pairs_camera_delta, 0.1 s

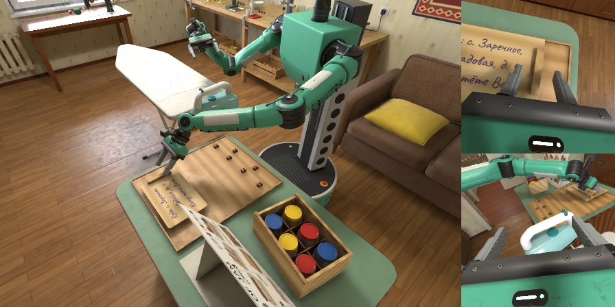R -117 -478 1248, 32 81 -49, -95 28 -16, 110. L -267 54 1016, -54 82 18, -61 -53 59, 52. Base. Camera 803, -1 -74 -67

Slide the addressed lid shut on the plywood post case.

R: position x=+0 y=+0 z=+0 | L: position x=-8 y=+17 z=+8 rotation rx=-0.1 ry=+0.0 rz=+0.1 | base forward=+0 left=+0 turn_left=+0.0
